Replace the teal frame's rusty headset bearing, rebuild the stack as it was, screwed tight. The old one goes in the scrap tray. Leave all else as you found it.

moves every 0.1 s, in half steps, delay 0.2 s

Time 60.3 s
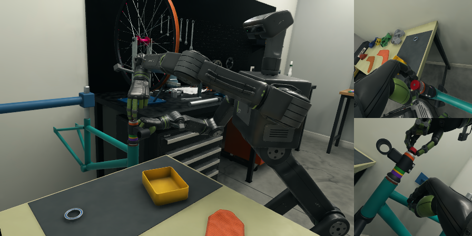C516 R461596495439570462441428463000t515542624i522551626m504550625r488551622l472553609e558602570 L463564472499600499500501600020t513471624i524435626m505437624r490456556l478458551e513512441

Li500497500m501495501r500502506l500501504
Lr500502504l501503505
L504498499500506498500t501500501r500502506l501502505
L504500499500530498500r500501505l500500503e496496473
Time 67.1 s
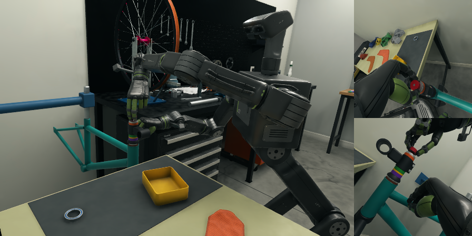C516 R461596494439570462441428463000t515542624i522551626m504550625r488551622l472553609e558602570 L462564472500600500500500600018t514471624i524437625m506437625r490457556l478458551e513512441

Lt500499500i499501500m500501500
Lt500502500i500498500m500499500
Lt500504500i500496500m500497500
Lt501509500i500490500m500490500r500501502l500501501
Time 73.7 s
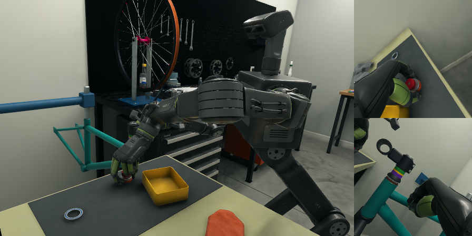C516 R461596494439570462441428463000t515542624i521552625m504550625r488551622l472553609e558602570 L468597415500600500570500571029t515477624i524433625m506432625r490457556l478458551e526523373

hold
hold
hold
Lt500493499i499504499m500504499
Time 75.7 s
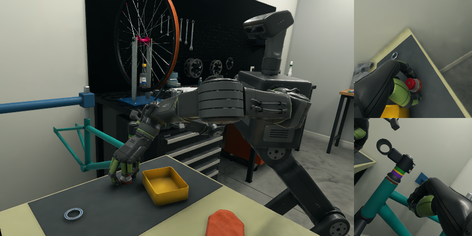C516 R461596494439570462441428463000t515542624i521552625m504550625r488551622l472553609e558602570 L468598415500600500570500571037t516477623i523426625m506424624r490459563l479461557e526523373

L504456501t499508501
Ri500498500 L504438503r500500502
L501422506t500501500e510462501
Rt501502500 L502412514e507456509
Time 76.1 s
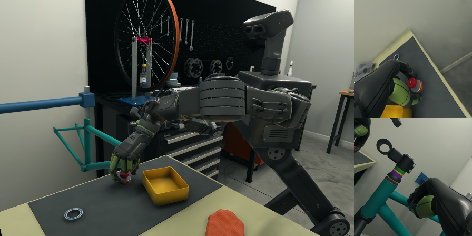C516 R461596494439570462441428463000t514541623i521551625m504550625r488551622l472553609e558602570 L468591414499600500570500571044t515483625i523424626m506423625r490460565l478461559e528519372

Ri500497499 L503412535e499456520
L502422555e487460536
Rt501503499 L501440577e472466557
L501458591e464474570
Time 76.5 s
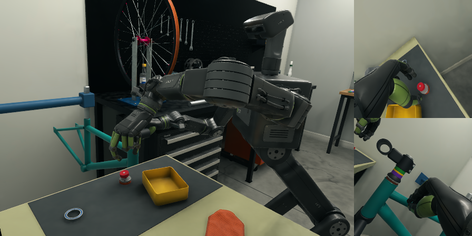C516 R461596494439570462441428463000t515541624i522551626m504550625r488551622l472553609e558602570 L468574420499600500570500571045t515483625i523424626m506423625r490460566l478461559e528510376

L500474599e461482577
L500482601e462488583
L500484601e467490586
L502484597e474492585
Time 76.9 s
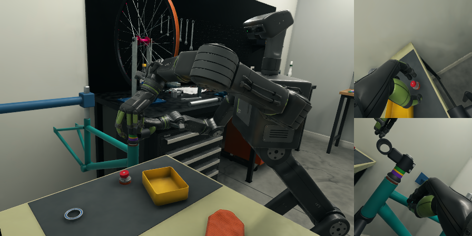C516 R461596494439570462441428463000t515542623i522551626m504550625r488551622l472553609e558602570 L467566439500600500570501571045t515483625i523424626m506423625r490460566l479461559e520505392

Rt501503500i499497499 L501486591e478496582
L501496579e481500574
L500516559
Rt501503499 L501534536
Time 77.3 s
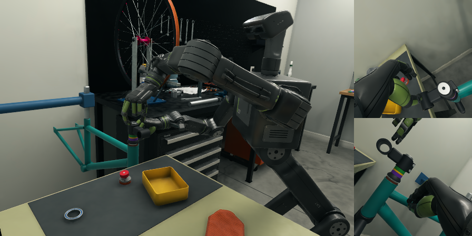C516 R461596495439570462441428463000t515542624i522551626m504550625r488551622l472553609e558602570 L467563460500600499570501571045t515483625i523424626m506423625r490460566l479461559e515504410

Ri500497499 L502548514
L502548502
L503540496
L502524498
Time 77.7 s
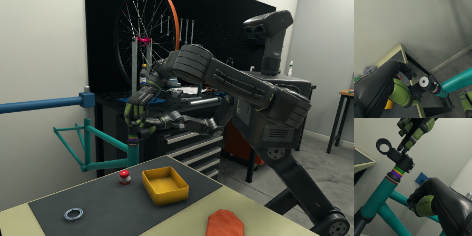C516 R461596495439570462441428463000t515542624i522551626m504550625r488551622l472553609e558602570 L467571467500600500570500571045t515483625i523424626m506423625r490460566l479461559e512509415

L502510498
Rt500502499
hold
hold
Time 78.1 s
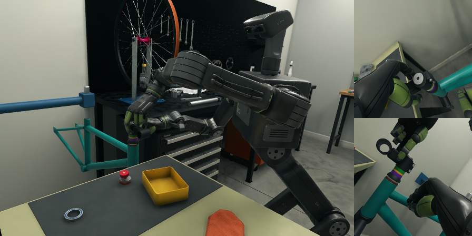C516 R461596495439570462441428463000t515542624i522551626m504550625r488551622l472553609e558602570 L467576467500600500570501571045t515483625i523424626m506423625r490460566l479461559e511511415

Lt500492500i500508500m500507500
L502498500t500487500i500513500m500512500
Lt500488500i500514500m500512500
Rt501503500i499497499 Li500507500m500505500
L502498498t500499499i500503499
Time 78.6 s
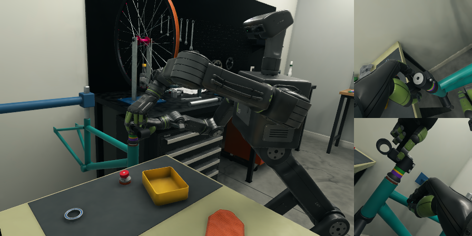C516 R461596495439570462441428463000t514541624i522551626m504550625r488551622l472553609e558602570 L467576467500600500570501571027t515474625i523433626m506432625r490460566l479461559e511511415

L502498498t501492498i499505498m500503499r500500499
Rt501503499 Lt501486496i499509497m499506497r500500497l501500497
Rt501502499 Lt501482495i499510497m499508497
L502492498i499510497r500500497
Ri500497499 L502486498t502482495i499511497r500500497l501500498
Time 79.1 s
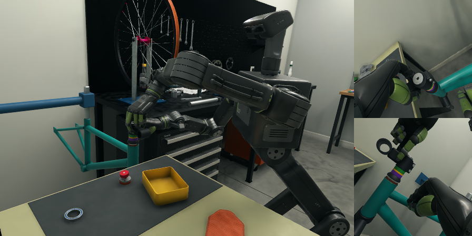C516 R461596495439570462441428463000t514542624i521551626m504550625r488551622l472553609e558602570 L467576467500600500570500571023t515473624i524435626m506434625r490460564l479461558e511511415

L502482498m500508497l500500498
Rt501503499 L502482498i499509498r500500497l500500498
Lt501485496i499507498m500507498r500500497l500500498
Ll500499498
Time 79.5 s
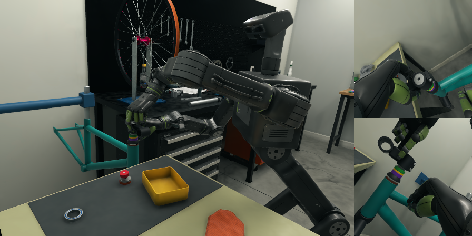C516 R461596495439570462441428463000t514541624i522551626m504550625r488551622l472553609e558602570 L467574467500600500570501571022t515472624i524437625m506434625r491460562l479461555e511511415

Lt501488497i499506498m500506498r499499497l500499498
hold
L502496498l500499499
L502488498r500499499l500499499
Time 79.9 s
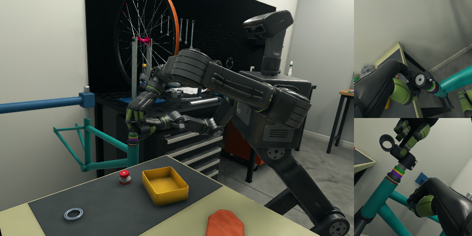C516 R461596495439570462441428463000t515542624i522551626m504550625r488551622l472553609e558602570 L467573467500600500570501571023t515473624i524436626m507434625r490459558l479460552e512510415

L502478498
L502470498
L504468499t501487497r500499499l500499499e508480501
L502466498t501486496i499507498m499507497
L504466499t501484496i498508498r500499499
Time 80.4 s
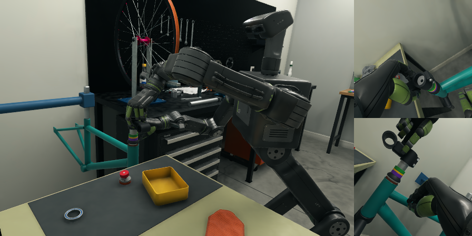C516 R461596495439570462441428463000t515542624i522551626m504550625r488551622l472553609e558602570 L467569467500600500570500571023t515473624i524436626m507434625r490458557l478459551e513507415

L507462497t501482495i498509497m499508497
L511464492
L523480479
L539498467
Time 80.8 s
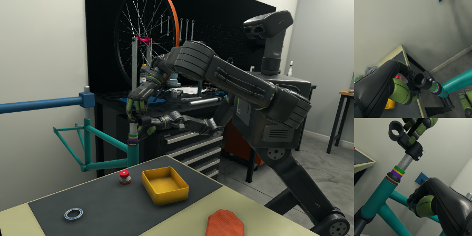C516 R461596495439570462441428463000t515542624i522551626m504550625r488551622l472553609e558602570 L467563467499600500571501571022t515472624i523436626m506434625r490457556l478458550e514505414

L557514454e519480450
L571526443e526472445
L577532438e525484439
L580534437e521500436
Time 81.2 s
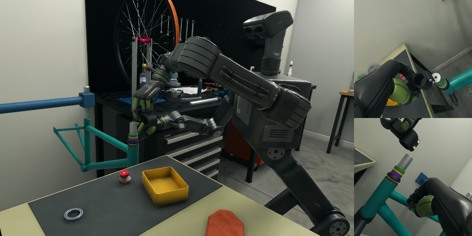C516 R461596494439570462441428463000t515542624i522551626m504550625r488551622l472553609e558602570 L477563459499600500571501571023t515473624i523435626m506434625r490457556l478458550e518500404

L578536436e521508438
L573542440
L559560452
L546576464
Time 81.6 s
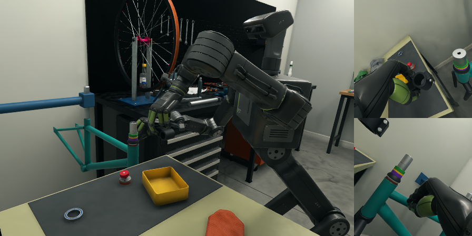C516 R461596494439570462441428463000t515542624i522551626m504550625r488551622l472553609e558602570 L493571446499600500571501571023t515473624i523435626m506434625r490457556l478458550e523501390

L525580479
L509572493
L502552500e482528512
L502532500e490514511
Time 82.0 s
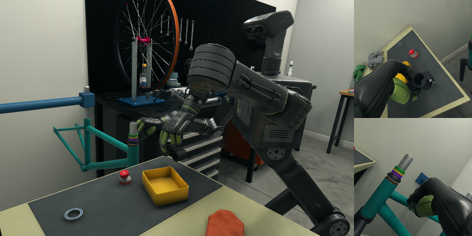C516 R461596494439570462441428463000t515542624i522551626m504550625r488551622l472553609e558602570 L501587439499600500571500571023t515473624i523435626m506434625r490457556l478458550e520510388

L502518500
Rt500502499 L502514500
hold
hold
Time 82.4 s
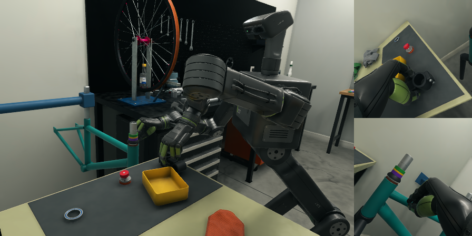C516 R461596494439570462441428463000t515542624i522551626m504550625r488551622l472553609e558602570 L501594440499600500571500571023t515473624i523435626m506434625r490457556l478458550e518513390

hold
Lt502487497i499508498m500506498
Lt501495499i500503499m500502499
Lt500501500i500499500m500499500
Rt501503499 Lt500503500i500497500m500497500
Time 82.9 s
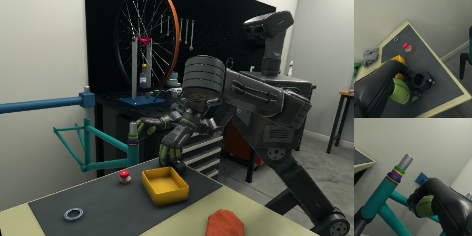C516 R461596494439570462441428463000t514541624i522551626m504550625r488551622l472553609e558602570 L501594440499600500571500571023t514473624i523435626m506434625r490457556l478458550e518513390

Lt500505500i500495500m500495500
L502500498t501509500i500489500m500490500r500500503l500502504
Lt501507500i500492500m500493500r500501504l501503504
Lr500502507l500501504
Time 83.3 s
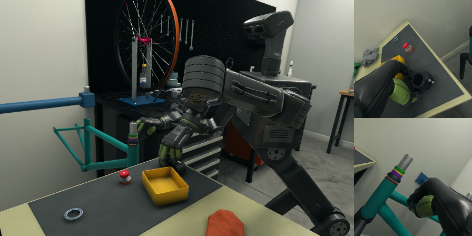C516 R461596494439570462441428463000t514541623i522551626m504550625r488551622l472553609e558602570 L501595440500600500571500571031t514477625i524431626m506430625r490457556l478458550e518513390

Lt500501500r500501504l500500502
Lr500500504l500500502
Lr500500502
Lr500500502l501500502
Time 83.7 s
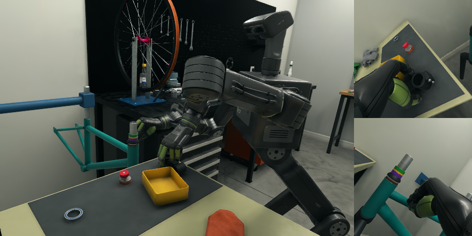C516 R461596494439570462441428463000t514541623i522551626m504550625r488551622l472553609e558602570 L501595439500600500571500571043t515483624i523424626m506424625r490459562l478460555e518513390

L502498500r500500502
Ri499497499 Lr500500502l500500502
L502496500r500501501
L502488500r500501501
L502474500l501500501
L500452500500502500500
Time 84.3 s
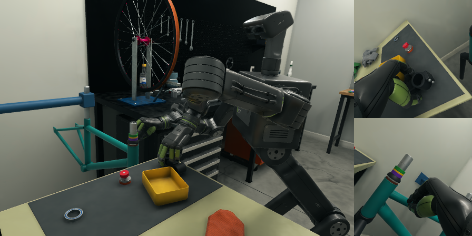C516 R461596494439570462441428463000t514541623i521551626m504550625r488551622l472553609e558602570 L501594440500600500571500571043t515483625i523424626m506424625r490459566l478460558e518513390

L497432504500506500500
Ri500498499 L488420512500516500500l500501501
L477422521500526500500e526456490
L468438528500534500500
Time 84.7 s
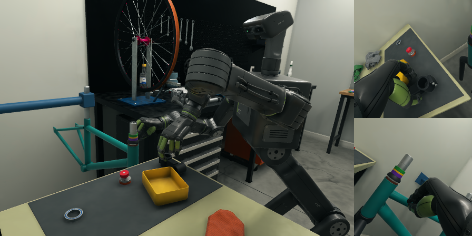C516 R461596494439570462441428463000t514541623i521551626m504550625r488551622l472553609e558602570 L501583440499600500573500568043t515483625i523424626m506424625r490460566l479460559e522506387

L463456531498536500500
L464472529498536500500
L464478529500538500500
Ri500497499 L465482529502538500500
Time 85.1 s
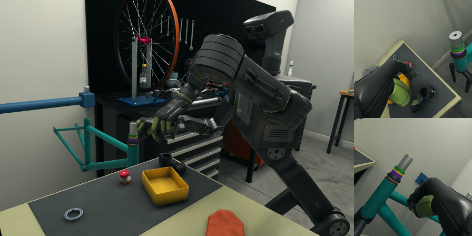C516 R461596494439570462441428463000t514542623i521551626m504550625r488551622l472553609e558602570 L494572446500600500586500551043t515483625i523424626m506424625r490460566l479461560e525502386

L465482529502538500500
L465482531500538502500
L463482531500538502500e500502500
L463482531500538500500
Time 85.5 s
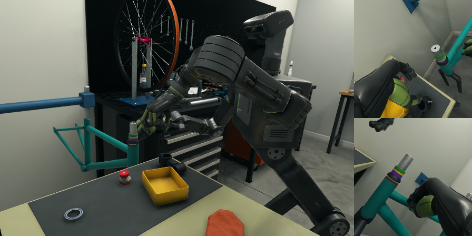C516 R461596494439570462441428463000t514542623i522551626m504550625r488551622l472553609e558602570 L485568453500600500598500522043t515483625i523424626m506424625r490460566l479461560e525503385

Ri499497499 L465482529500538500500
L465482529500536502500
L465482529502536502500
L465482531502538500500
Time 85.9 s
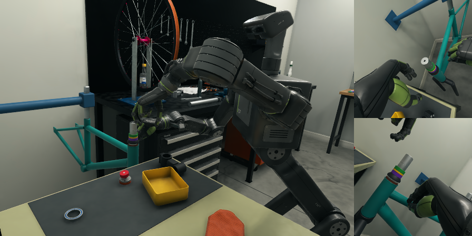C516 R461596494439570462441428463000t514542623i521551626m504550625r488551622l472553609e558602570 L477564460500600499600500494043t515483625i523424626m506424625r490460566l479461560e524504385

L464482529500538500500
L465486529500538500500e488510514
L465492529500536500500
L470514524500530502500
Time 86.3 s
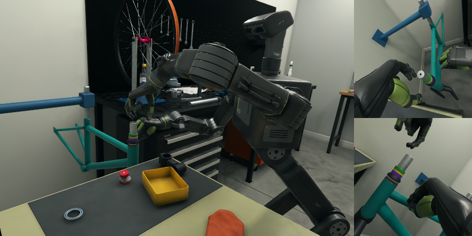C516 R461596494439570462441428463000t514542623i521551626m504550625r488551622l472553609e558602570 L469562465500600500595500470043t515483625i523424626m506424625r490460566l479461560e522507387

L477538517500524502500
L489562508500514500500
L498572502
L502564498e492528499
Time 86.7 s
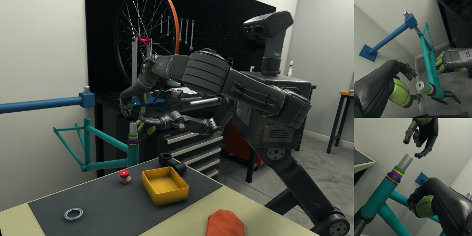C516 R461596494439570462441428463000t514542623i521551626m504550625r488551622l472553609e558602570 L462566471500600499585500448043t515483625i523424626m506424625r490460566l479461560e517514390

L502546498e494518501
L502532498e496514499
L502522500
L502512498
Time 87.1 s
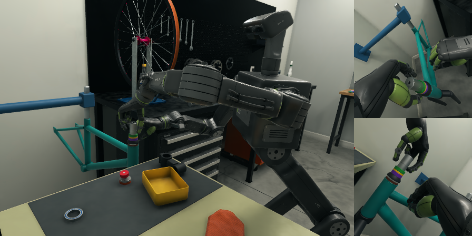C516 R461595494439570462441428463000t514542623i521551626m504550625r488551622l472553609e558602570 L462579471500600500585499447043t515483625i523424626m506424625r490460566l479461560e516518390

hold
hold
hold
hold
